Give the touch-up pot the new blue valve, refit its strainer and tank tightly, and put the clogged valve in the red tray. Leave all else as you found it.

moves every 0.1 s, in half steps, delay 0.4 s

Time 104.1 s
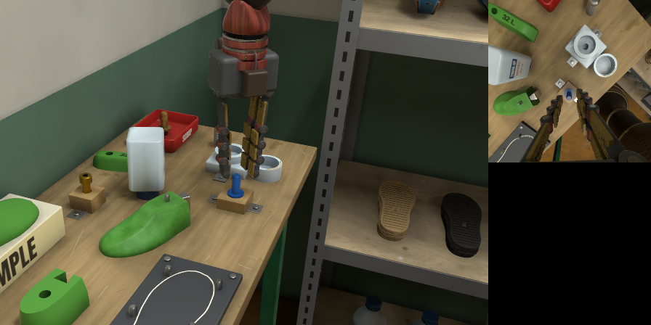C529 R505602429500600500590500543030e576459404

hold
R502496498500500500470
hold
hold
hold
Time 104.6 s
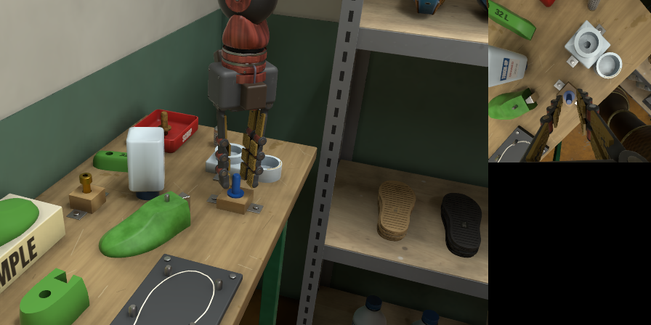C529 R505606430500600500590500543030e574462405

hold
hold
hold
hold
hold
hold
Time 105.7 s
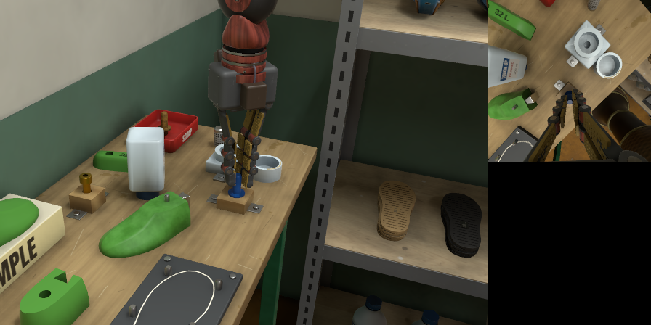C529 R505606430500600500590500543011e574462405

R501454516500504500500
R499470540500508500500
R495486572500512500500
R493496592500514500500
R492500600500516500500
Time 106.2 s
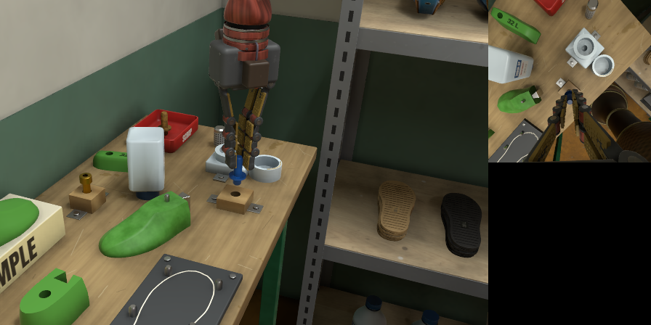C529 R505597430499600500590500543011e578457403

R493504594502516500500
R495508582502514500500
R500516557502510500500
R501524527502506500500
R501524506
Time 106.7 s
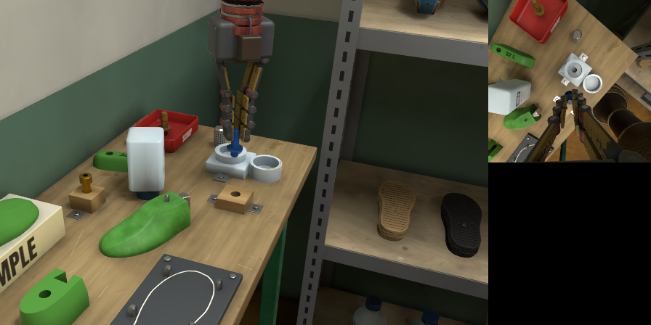C529 R504594448500600499594500534011e578459412

R500514498
hold
hold
hold
hold
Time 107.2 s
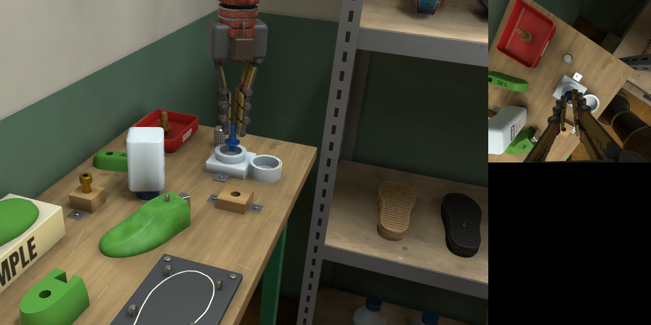C529 R503599461500600500597500526011e574465419

R502502498
R502506498
R502508498
R500506498
R502508498
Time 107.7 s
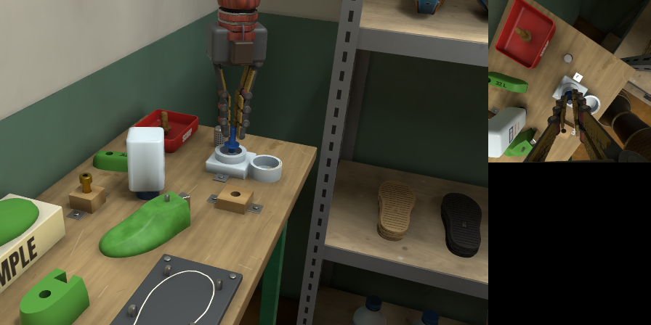C529 R503600461500600500597500526011e574465420

R503508496
R503508496
R502506498
R502508498
R502508498
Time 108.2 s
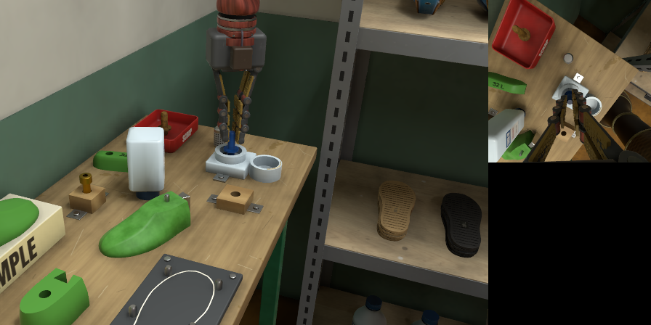C529 R502602461500600500597500526011e573467420

R502508498
R502506498
R502496498
hold
hold
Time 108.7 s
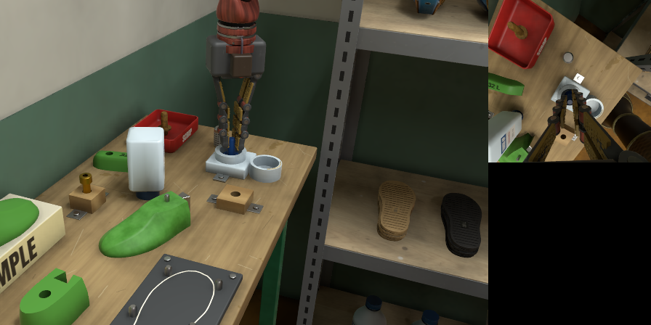C529 R502605460500600500597500526011e572468421

hold
hold
hold
R502496498500500500519
hold
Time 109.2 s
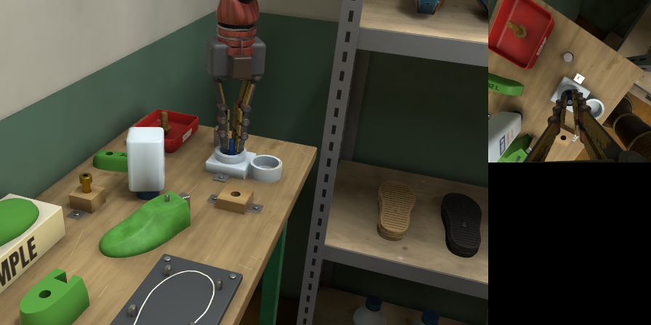C529 R502606460500600500596500526011e572469421

hold
hold
hold
hold
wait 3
R502486498
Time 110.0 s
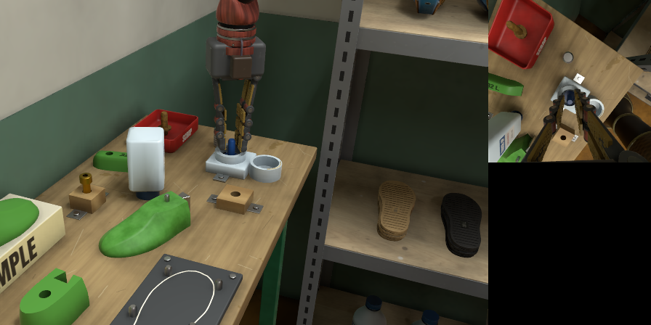C529 R502606461500600500596500526026e572469421

R502474498
R502464498
R504460499502500500514
R502456500508500503500
R499456506515502505500
R498468512529504507500
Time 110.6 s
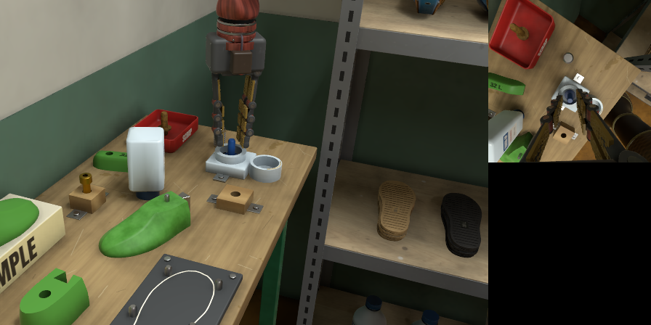C529 R502603461500600500596500526030e573468420

R497480518543506510500
R494490519551508511500
R492496521553508512500
R490506523551506509500
R490514523549506509500
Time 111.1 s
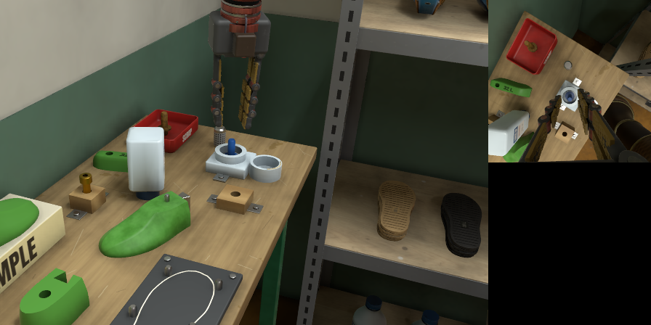C529 R502595463496599514597500524039e577461416

R493516517541504510500
R496512511531504508500
R499504506519502506500
R500500502512502502500
R500498500
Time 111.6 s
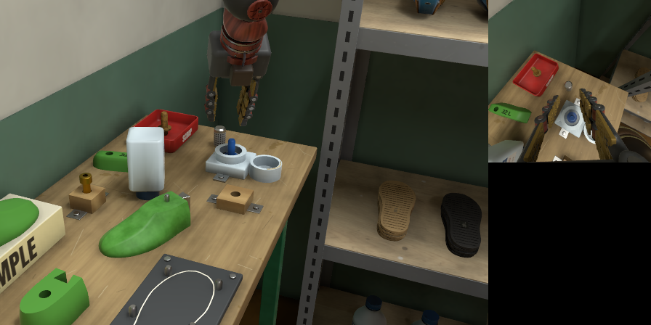C529 R500596468490584554598500519044e577464406

hold
hold
hold
R501512516
R497528536
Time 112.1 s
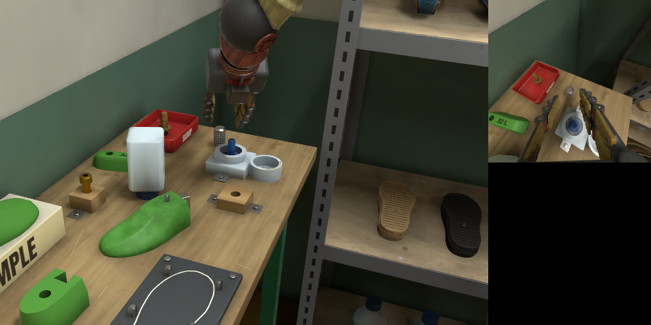C529 R499598470489576564598500517044e576470403

R495544548
R492544545500498502500
R496538532
R501524518
R501508506
hold
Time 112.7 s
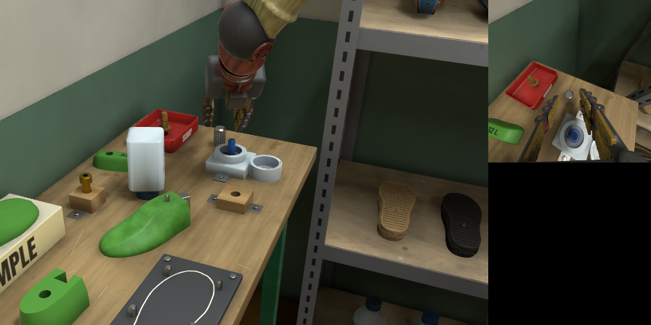C529 R498604476489576564599500517044e573474407

R500496498
R502496498500500500468
hold
R502496498
hold
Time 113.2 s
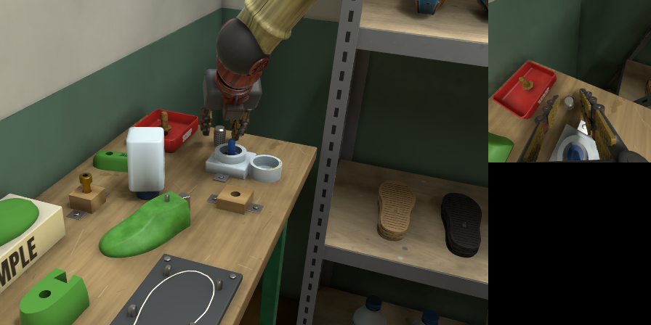C529 R497610481488577563598501518044e570479410

hold
hold
hold
hold
hold
hold
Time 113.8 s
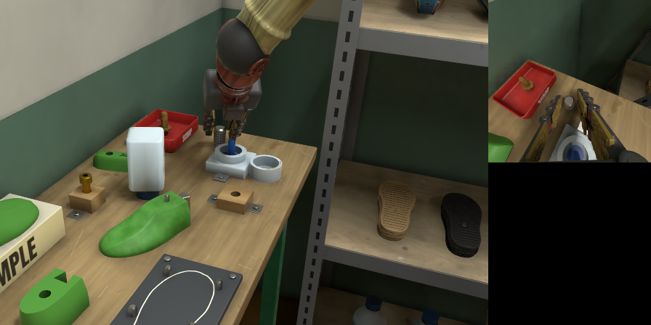C529 R497610481488577563598500518029e570479410

R502492498
R502472498
R502446498
R502422498
R503418496
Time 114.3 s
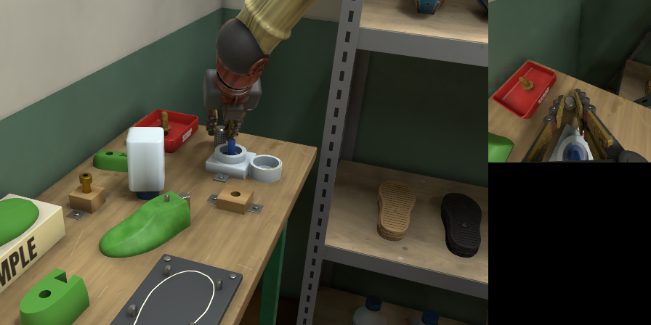C529 R497610481488577563598500518022e570479410

R504432487
R509452471500498500500
R516474444500494498500
R523484421500490500500
R524490411500490500500
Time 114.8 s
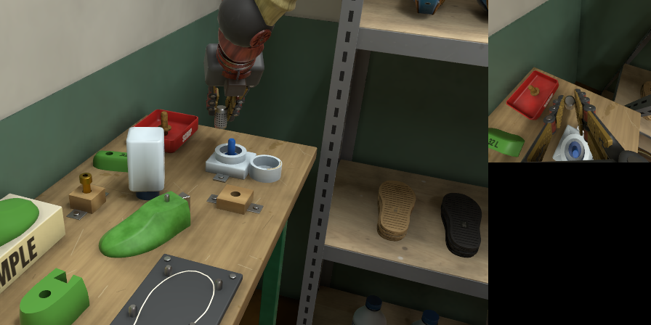C529 R497597481488576563598501518022e575471408

R525494421500492500500
R516508448
R509520473500498500500
R504520491
R502508498500498500500
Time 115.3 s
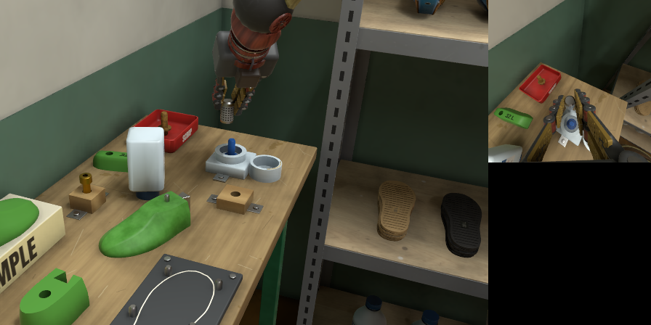C529 R501591466484576563597501524022e582463400

hold
hold
hold
hold
hold
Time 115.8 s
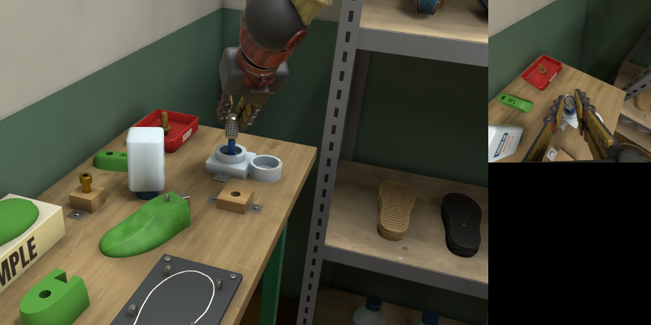C529 R503594459483576562597500526022e582463397

R500498498
R503504496
R503508496
R502508498
R502508498
R502508498
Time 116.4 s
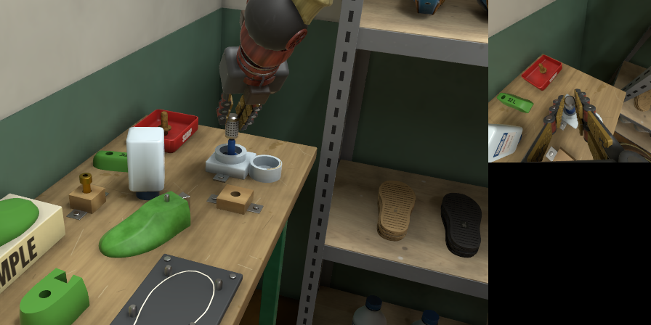C529 R503594459483576562596500527022e582463397

R502510498
R502508498
R502508498
R502508498
R502508498
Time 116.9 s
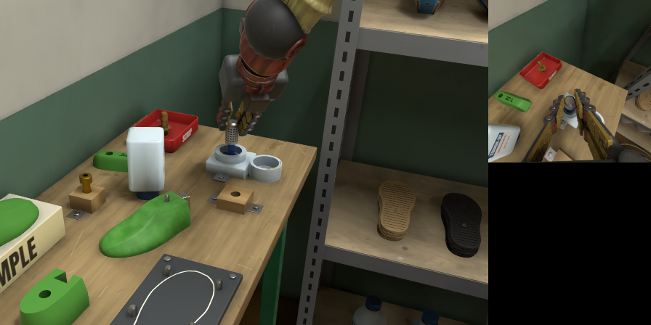C529 R503597459483576562596500526022e581465397

R502508498
R502506498
R502508498
R502508498
R502510498
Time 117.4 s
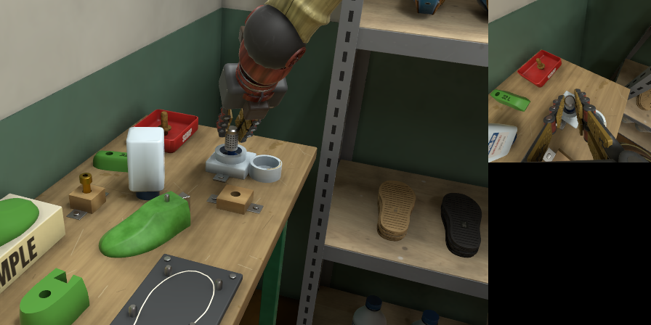C529 R503600459483576562596500527022e580467398

R502508498
R502508498
R502504498
R502496498
hold
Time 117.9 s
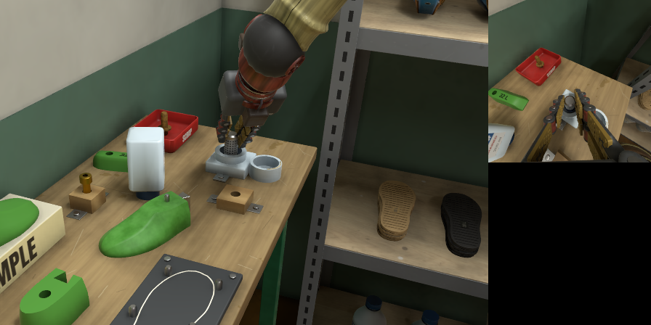C529 R503603459483576562596500526022e579469398

hold
hold
hold
hold
R502496498500500500516
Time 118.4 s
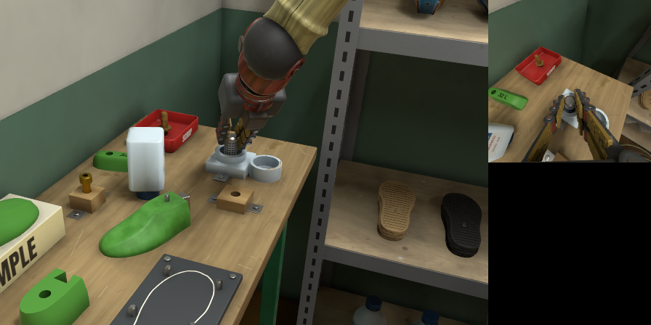C529 R503604459483576562596500527022e578470398

hold
hold
hold
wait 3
R502484498
R502470498
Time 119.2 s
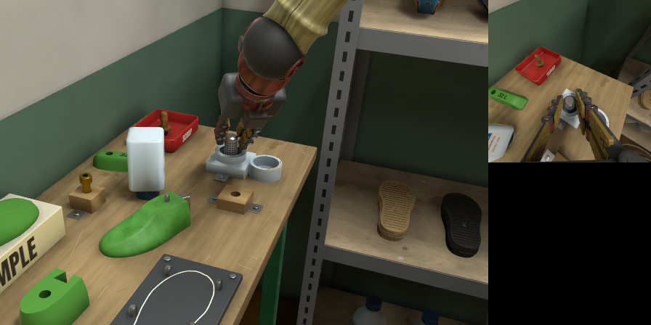C529 R503604459483576562596500527031e578470398

R502454500
R502450498498500500540
R495448495494502499540
R488452488489504496540
R472456477475508493540
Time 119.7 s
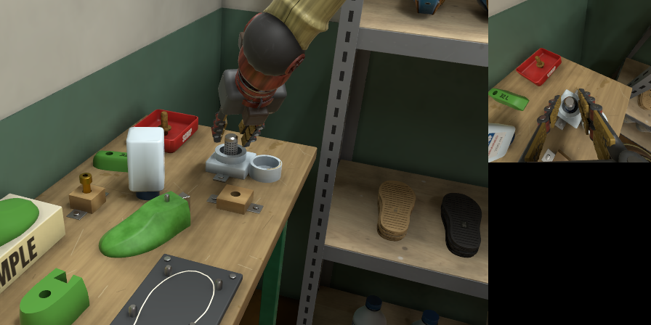C529 R503602459483576562596500527038e579468398

R456460465459512490540
R437462456451512489540
R431468447447512490537
R424476439450510493500
R420486437454510494500
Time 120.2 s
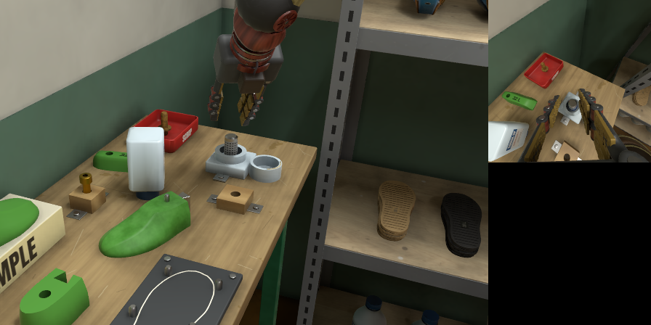C529 R500590457486582556597500524043e581460398

R422496439462508495500
R427500444468506498500
R443500455476504500500
R461498466482504499500
R479498480490502500500
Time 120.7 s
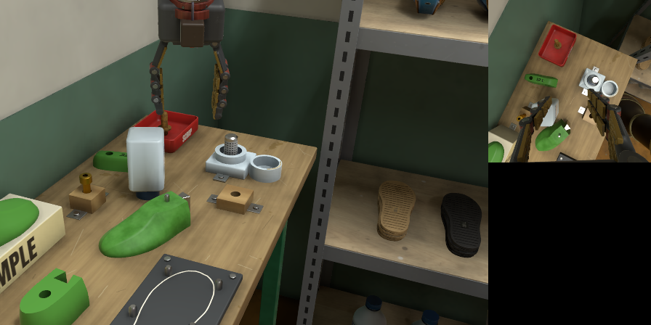C529 R482584444497598520599500514080e570461403

R490496490494502501500
hold
hold
hold
R503512496500498502488
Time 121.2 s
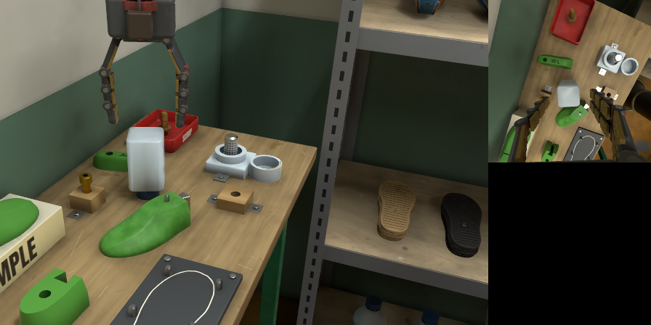C529 R469584434500600501600500509087e560470405

R503528496502496502500
R503546496
R500554498
R502556498
R504548499500500500500
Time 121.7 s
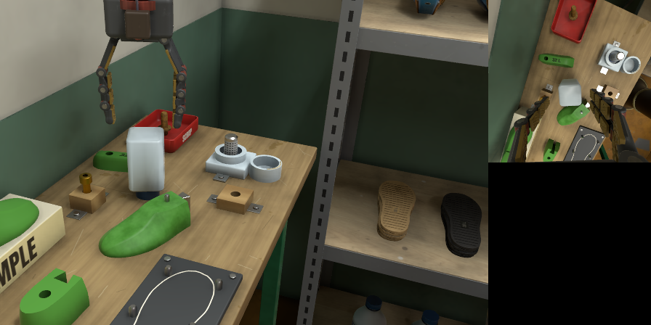C529 R468585434500600500600500509088e560470406

R504532499
R504520499
R502506498
hold
hold
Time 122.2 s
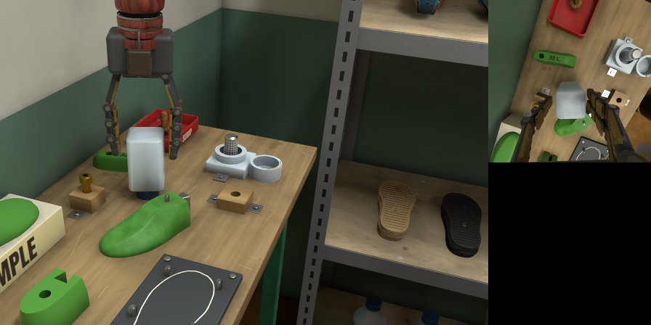C529 R468598434500600500599500511076e556477407

R502496498500500500466
hold
hold
hold
hold
hold
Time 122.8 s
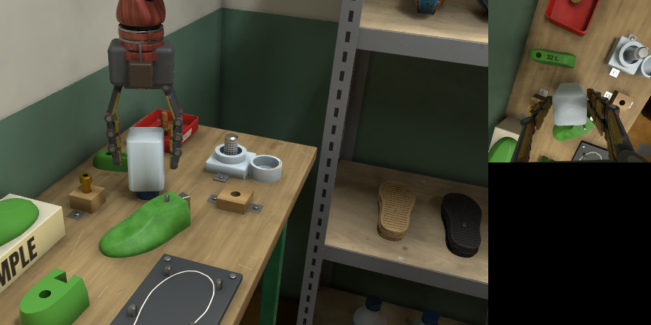C529 R468601434500600500599500511076e555478407

hold
hold
hold
hold
R502484498
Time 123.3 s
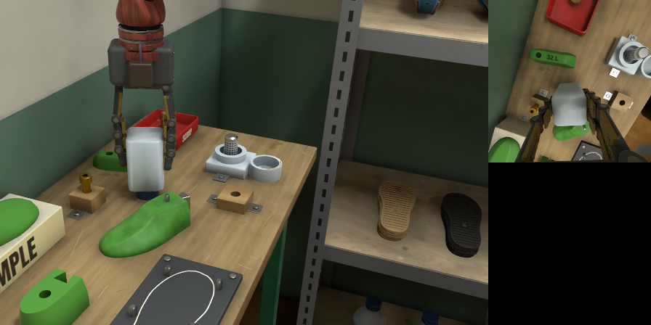C529 R468601434500600500599500511055e555478407

R502464498
R502436498
R502416498
R502416498
R502432498
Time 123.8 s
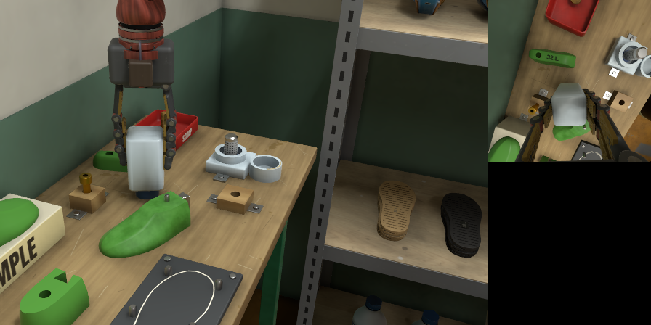C529 R468600434500600500599500511055e555478407

R502456498
R500474498
hold
hold
hold
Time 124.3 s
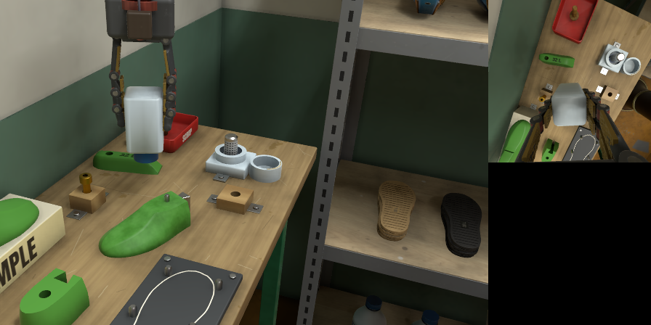C529 R468583434499600500599501511055e560470406

R522494512500506500500
R542494528500514500500
R568492549500522502500
R584492560500530500500
R591492568500534500500
R591494568500534498500
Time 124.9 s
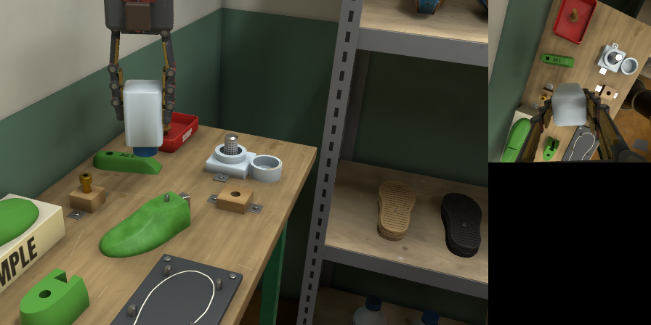C529 R469582434500600500600500509055e561468406

R586494565502532498500
R581496560502530498500
R563502546500522498500
R545510531500516498500
R524512513
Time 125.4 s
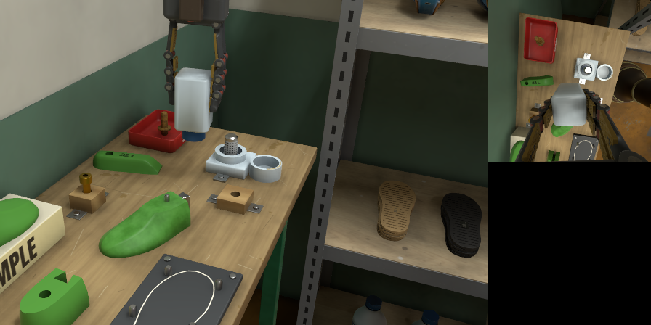C529 R489581450499600500599501484055e573460412

R509506504
R500498498
hold
hold
hold
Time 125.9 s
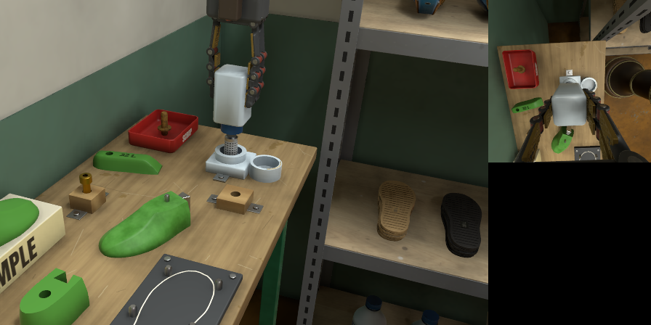C529 R503583460500600500594500467055e579457416

R504498499
R502502498
R502508498500500502500
R502508498
R502508498
R502506498
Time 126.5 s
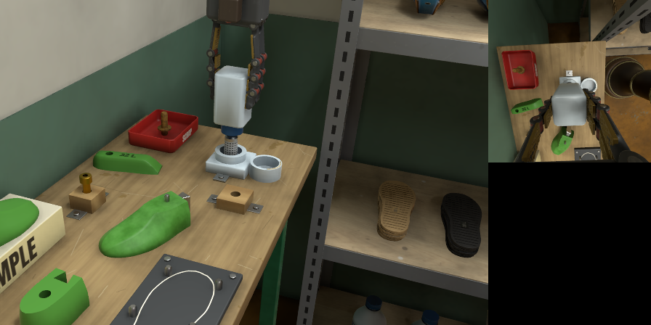C529 R502583460500600501594500467055e579457416

R503508496
R503508496
R503508496
R502508498
R502508498
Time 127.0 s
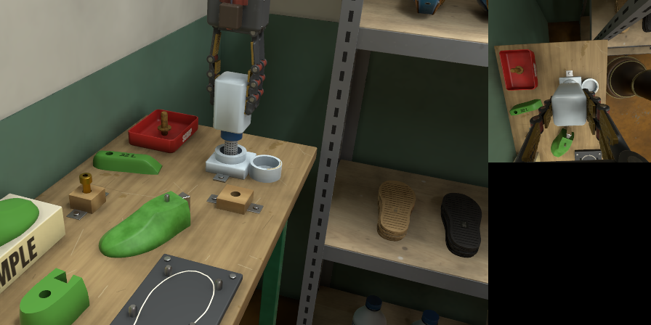C529 R502586461499600500594501467055e579458417

R502508498
R502508498
R502508498
R502508498
R502508498
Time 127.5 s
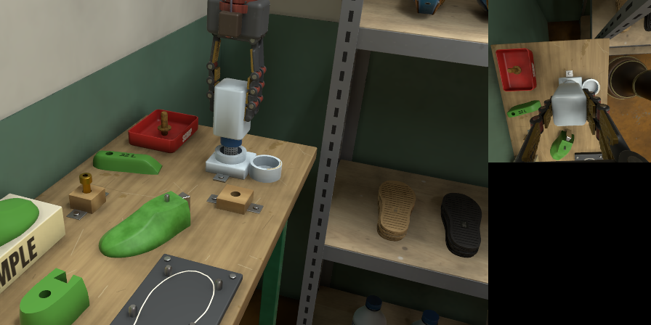C529 R502589460499600500594501467055e578460418

R502508498
R502506498
R502506498
R502506498
R502506498
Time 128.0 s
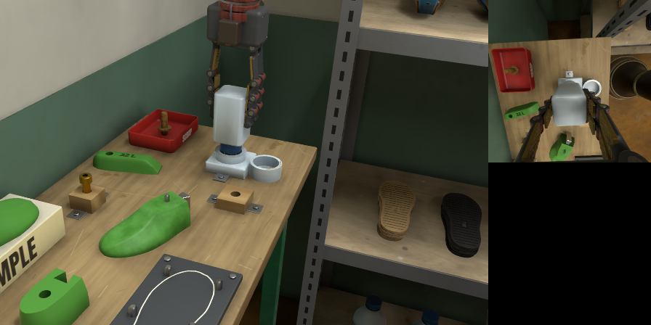C529 R502592461499600500594501467055e577461418

R502496498
hold
hold
hold
hold
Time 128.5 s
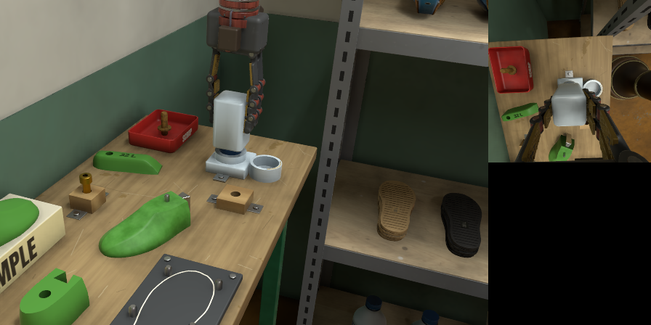C529 R502594460499600500594501467055e576462419

hold
R504498501500528500500
R504498501500558500500
R504498501500588500500
R504498499500606500500
R504500499500618500500
R504500499500620500500
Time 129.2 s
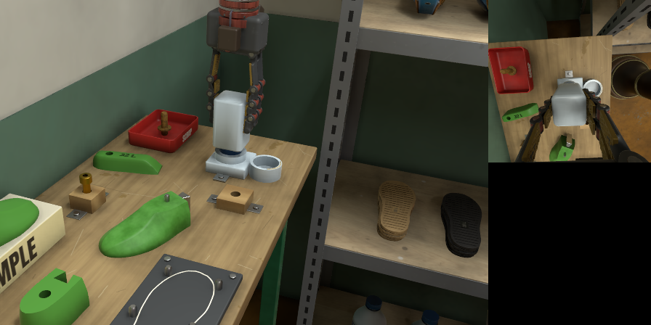C529 R502594460499600500592501462055e576462419

R504500499500620500500
R504500499500620502500
R504500499500620502500
R504500499500620502500
R505500497500620502500
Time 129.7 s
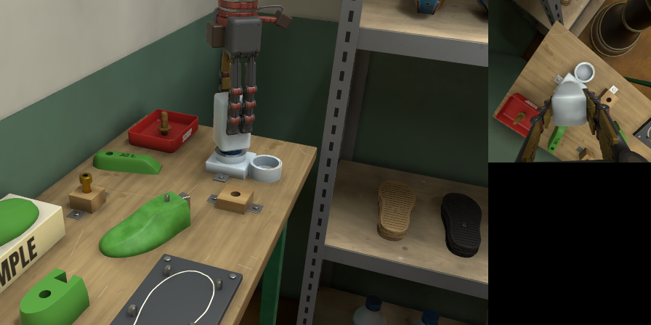C529 R502595460500600501528501404055e576462418

R505500497500620502500
R505500497500620502500
R503500496500620502500
R503500496500620502500
R503500496500620502500
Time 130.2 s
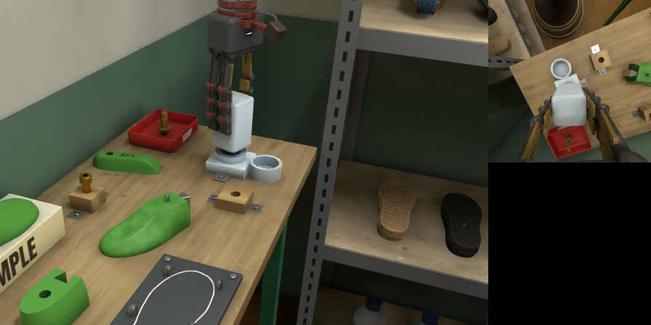C529 R502595460501600500431501427055e575463419

R503500496502620502500
R502500498502618500500
R502500498502618500500
R502500498502620500500
R502500498502620500500
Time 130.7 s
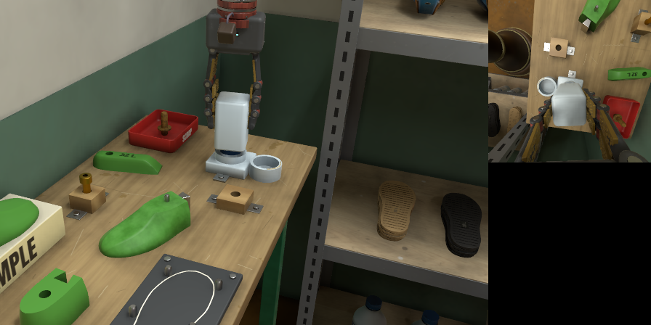C529 R502595460501600500403501523055e575463419

R500500498502616500500
R500500498502598500500
R500498498502576500500
R500498498502544500500
R500498498502518500500
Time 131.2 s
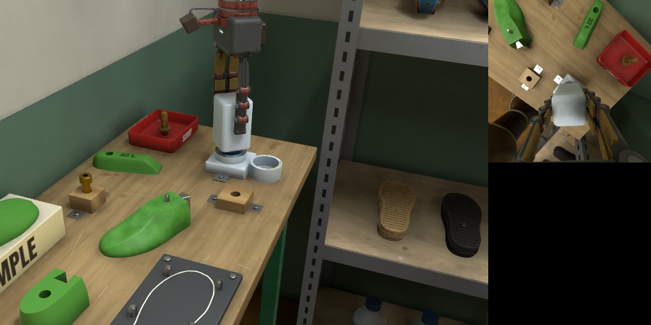C529 R502595460500600499471501596055e575463419

hold
hold
R502496498500500500500
hold
hold
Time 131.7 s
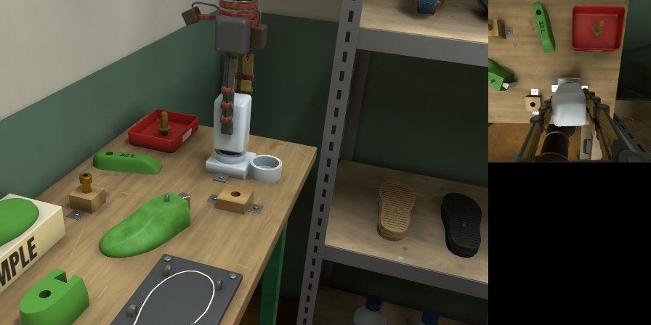C529 R502595460500600499526501596055e575463419

hold
R502496498500500500527
hold
hold
hold
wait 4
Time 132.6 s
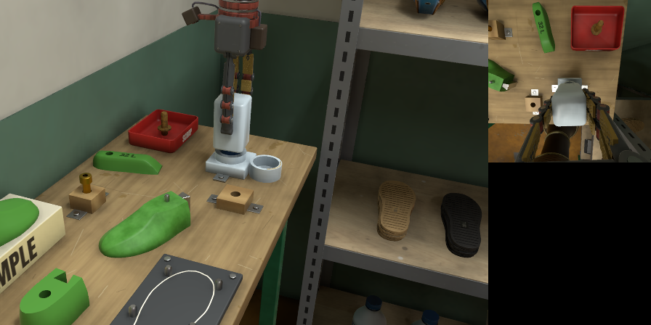C529 R502595460500600499527501596055e576463419

hold
hold
R502496498500496500500
R502498498502474500500
R500498498502444500500
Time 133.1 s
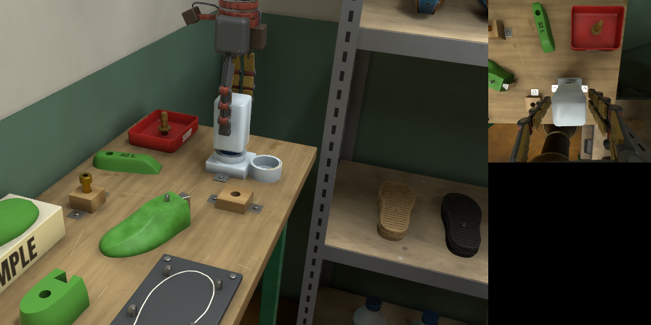C529 R502595460500600499527501596082e576463419

R501498496500412500500
R502496498500394500500
R504496499500384500500
R504496499500382500500
R503496496500382500500
